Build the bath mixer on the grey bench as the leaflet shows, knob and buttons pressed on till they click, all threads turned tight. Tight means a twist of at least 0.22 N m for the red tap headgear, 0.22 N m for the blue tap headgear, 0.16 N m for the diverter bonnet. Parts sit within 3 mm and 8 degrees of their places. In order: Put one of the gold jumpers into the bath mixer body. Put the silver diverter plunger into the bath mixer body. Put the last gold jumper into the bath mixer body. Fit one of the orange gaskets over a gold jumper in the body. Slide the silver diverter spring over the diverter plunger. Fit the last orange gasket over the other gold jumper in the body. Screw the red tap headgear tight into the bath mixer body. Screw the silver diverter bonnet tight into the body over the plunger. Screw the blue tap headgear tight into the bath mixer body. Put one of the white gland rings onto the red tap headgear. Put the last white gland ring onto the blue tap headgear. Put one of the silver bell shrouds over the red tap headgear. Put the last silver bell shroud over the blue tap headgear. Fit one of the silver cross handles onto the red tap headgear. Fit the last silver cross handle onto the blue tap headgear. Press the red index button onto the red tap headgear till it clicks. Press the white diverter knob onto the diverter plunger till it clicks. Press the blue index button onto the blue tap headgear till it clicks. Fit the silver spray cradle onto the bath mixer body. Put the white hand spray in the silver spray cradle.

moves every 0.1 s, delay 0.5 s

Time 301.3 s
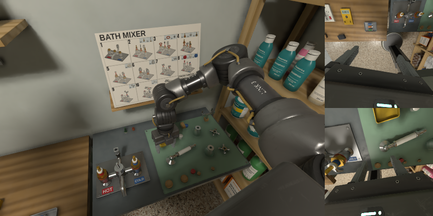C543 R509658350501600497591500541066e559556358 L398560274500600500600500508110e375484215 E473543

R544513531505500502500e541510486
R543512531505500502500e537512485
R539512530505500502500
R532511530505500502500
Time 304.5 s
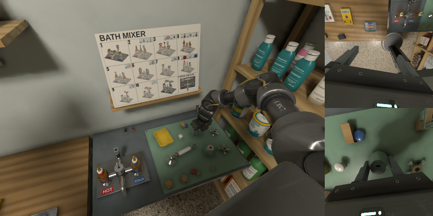C543 R552688394493599514591500541052e583575350 L398560274500600500600500508110e374484215 E473543

R504481480
R496473471
R482471466e514479498
R467473468e498483504
R457478473e485490508
R452481476e474494511
R451481477e469492512
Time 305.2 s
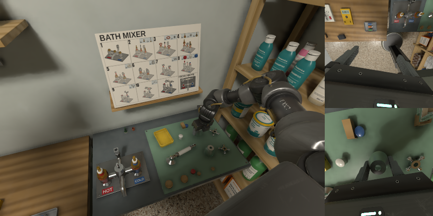C544 R552683389494599514591500541052e591569348 L398560274500600500600500508110e375484215 E473543

R453481476e466495511
R453480475e463495510
R453481474e460493510
R452481475
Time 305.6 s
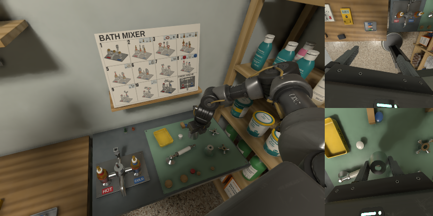C543 R538672376493599514591500541052e586564352 L398560274500600500600500508110e374484215 E473543

R452481475
R452480476
R454481476
R453480475
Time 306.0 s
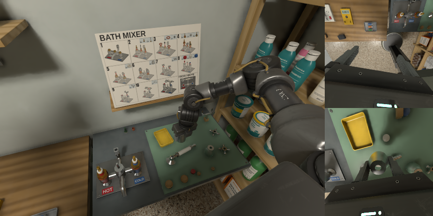C543 R517664365493599514591500541052e571561356 L398560274500600500600500508110e374484215 E473543

R453481475e447488495
R453481475
R452480475e446481488
R453480476e449475485
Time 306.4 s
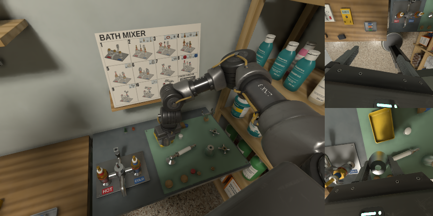C544 R497655354494599514591500541052e551557357 L398560274500600500600500508110e375483215 E473543

R453480476e451480482
R454481476e454487480
R454481476e454483476
R453483475e453480471
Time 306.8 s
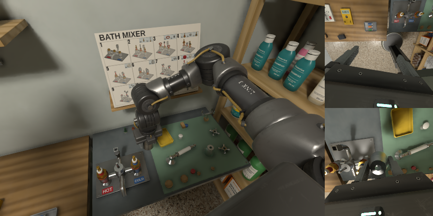C543 R477647343494599513591500541052e528551354 L398560274500600500600500508110e375483215 E473543

R452488475e455487469
R453497476
R462515480
R474532486
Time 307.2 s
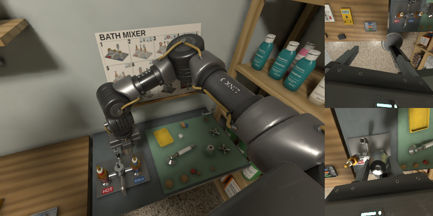C543 R457639333494599513591500541052e508543345 L398560274500600500600500508110e375483215 E473543

R487534494e487531490
R496526499
R501520501
R501517500
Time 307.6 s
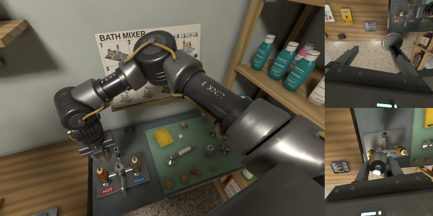C543 R436636323494599513591500541052e490543333 L398560274500600500600500508110e375484216 E473543

R501516499
R500516500
R500515500
R501514500
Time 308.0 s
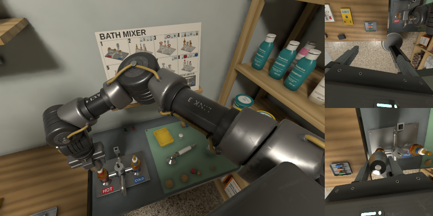C544 R431648320494599513591500541052e486552329 L398559274500600500600500508110e375483215 E473543

R501507500
R501502500
hold
hold
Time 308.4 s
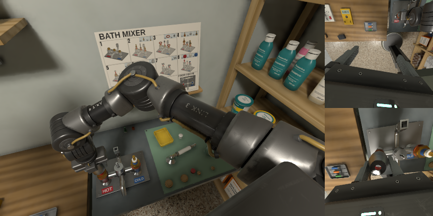C543 R431655320494599513591500541052e486557329 L398559274500600500600500508110e375483215 E473543

hold
hold
hold
hold
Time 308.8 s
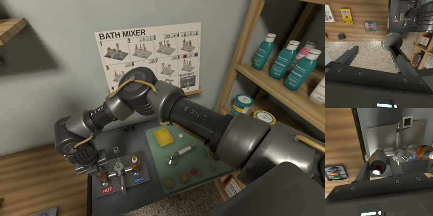C543 R431657320494599513591500541052e486559328 L398559274500600500600500508110e375483215 E473543

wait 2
R500501499
R500503499
R500505499
R500505500
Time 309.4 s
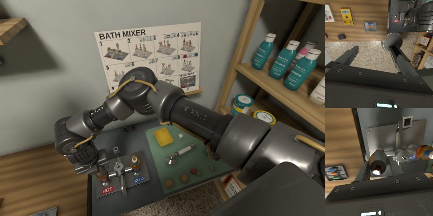C543 R431657320494599513591500541052e486559328 L398559274500600500600500508110e375483215 E473543

R500505500
R500505500
R500505500
R500505500
R500505500
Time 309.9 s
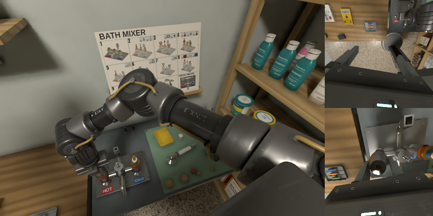C543 R431659320494599513591500541052e486560328 L398559274500600500600500508110e375483215 E473543

R500505500
R500505500
R500505500
R500505500e501510500
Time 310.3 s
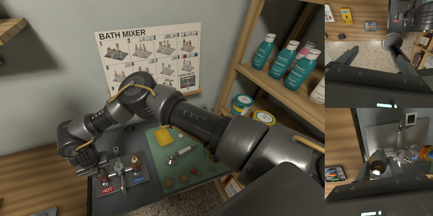C543 R431661320494599513591500541052e485562327 L398559274500600500600500508110e375483215 E473543

R500506500e502512500
R500506500e500510499
R500505500
R500504500
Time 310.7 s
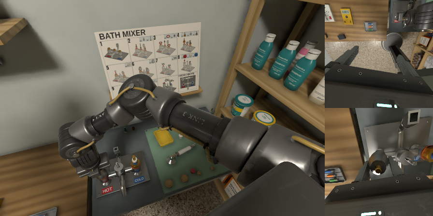C543 R431664320494599514591500541052e485564327 L398559274500600500600500508110e375483215 E473543

hold
hold
hold
hold
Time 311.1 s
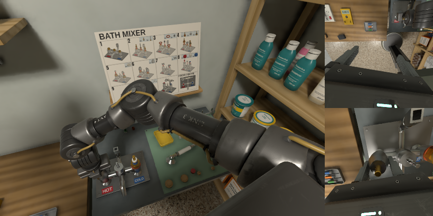C543 R431666320494599513591500541052e486567327 L398559274500600500600500508110e375483215 E473543

R500500501
hold
hold
hold
R500500500
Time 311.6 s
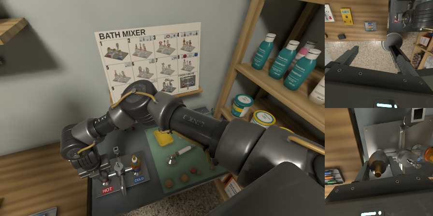C543 R431666320494599513591500541052e486567327 L398559274500600500600500508110e375483215 E473543

hold
hold
hold
R500500500500500500515
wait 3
R501500497
R506498486
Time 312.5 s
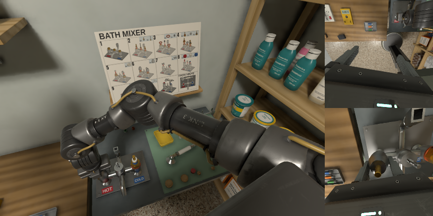C543 R431666320494599514591500541059e486567327 L398559274500600500600500508110e375483215 E473543

R513496474
R526494469
R538494472
R547496488499500499500
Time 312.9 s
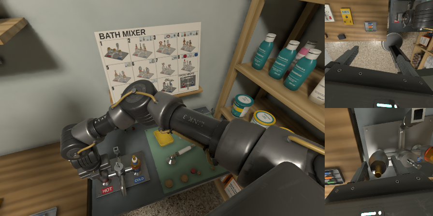C543 R431666319494599513591500541067e486567327 L398559274500600500600500508110e375483215 E473543

R552500505498500498500
R553503517
R552504523498500499500e543497530
R550503524498500499500
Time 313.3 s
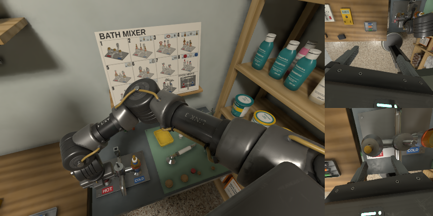C543 R442664308493599514591500541067e489567331 L398559274500600500600500508110e375483215 E473543

R550502523498500499500
R550503523498500499500
R550503523498500499500
R550504523498500499500
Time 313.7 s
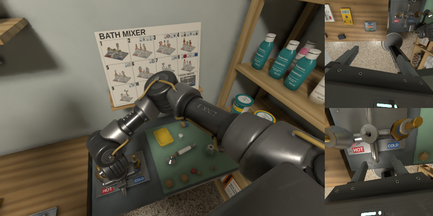C544 R464665313494599512591500541067e505567342 L398559274500600500600500508110e375483215 E473543

R550504523498500499500e555496512
R550503523498500499500e555494508
R550502523
R550502523499500499500
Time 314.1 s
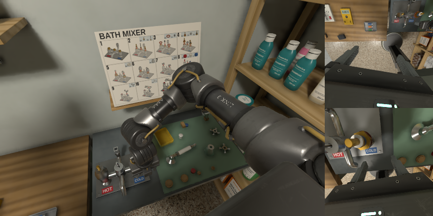C543 R488666324496600508591500541067e527567353 L398559274500600500600500508110e375483215 E473543

R549503523498501499500
R549503523498501499500
R550503523498500499500e553493490
R550503523e549492487
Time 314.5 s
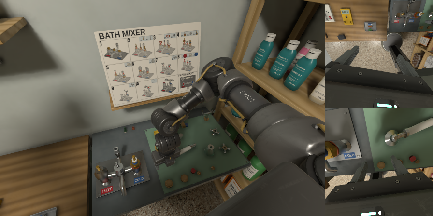C544 R507667333497600506591500541067e552564357 L398558274500600500600500508110e375483215 E473543

R549503523499500499500e549500483
R549503522498500499500e548501481
R550503522e541498481
R547502523499500499500e533496483
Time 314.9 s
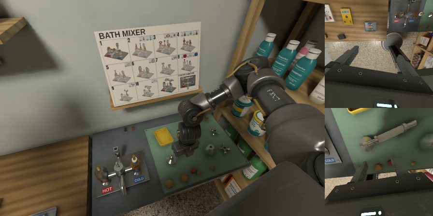C543 R528668343498600504591500541067e577562354 L398558274500600500600500508110e375483215 E473543

R542504520499500499500
R529509514
R517511508
R507507503
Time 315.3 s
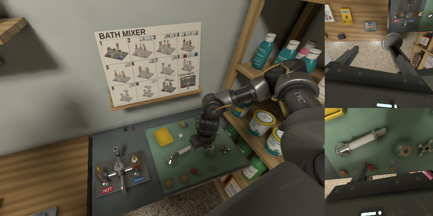C543 R549670354499600501591500541067e597562347 L398558274500600500600500508110e375483215 E473543

hold
hold
hold
hold
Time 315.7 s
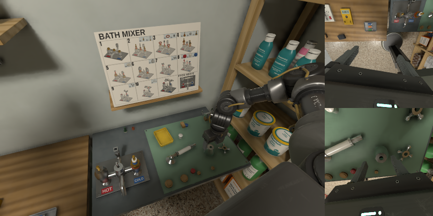C543 R562673360500600500591500541067e605562342 L398559274500600500600500508110e375483215 E473543

hold
R499510500
R499520500
R500524500
R500521500
R500518499
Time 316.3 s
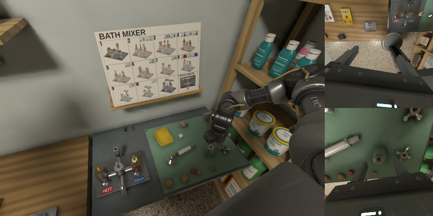C543 R563674360500600500591500541067e605563342 L398559274500600500600500508110e375483215 E473543

R500514499500500500500
R500508500
hold
hold
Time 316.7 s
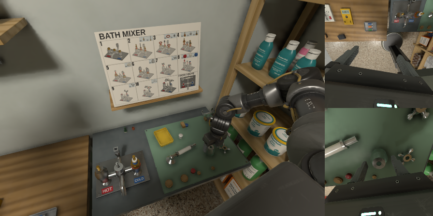C543 R563683360500600500591500541067e602568343 L398559274500600500600500508110e375483215 E473543

R500500500500500500475
hold
hold
hold
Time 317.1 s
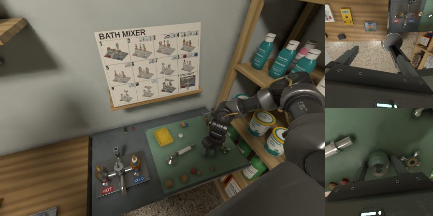C543 R563687360500600500591500541067e600570344 L398559274500600500600500508110e375483215 E473543

hold
hold
hold
hold
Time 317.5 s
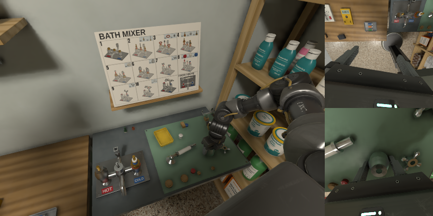C543 R563687360500600500591500541052e600570344 L398559274500600500600500508110e375483215 E473543

R490493497
R478486493
R465481490e482493511
R456479487e473492515
R451478487
R451478486
R452479486
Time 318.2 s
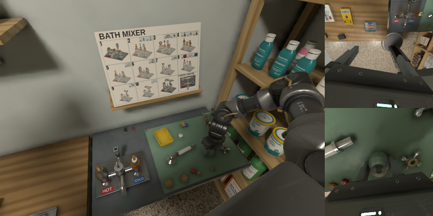C544 R558684359500600500591500541052e598569345 L398559274500600500600500508110e375483215 E473543

R453479486
R452479486
R451478486e454489511
R451479486
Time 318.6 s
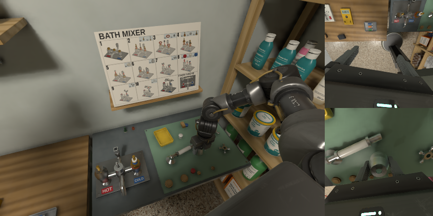C543 R539675353500600500591500541052e587566351 L398559274500600500600500508110e375483215 E473543

R452479486
R452479486
R451478486
R452479486
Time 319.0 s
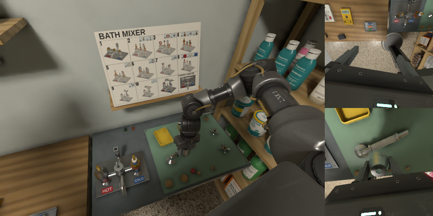C543 R521667348500600500591500541052e568563356 L398558274500600500600500508110e375483215 E473543

R452479486e452485495
R451478486
R453479486
R459483487e460481489
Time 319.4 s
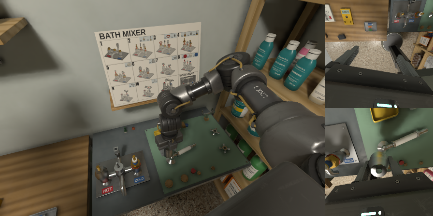C543 R500658342500600500591500541052e548559357 L398559274500600500600500508110e375483215 E473543

R468489490e467482489
R481501495e479494492
R492512498e490508496
R498516500
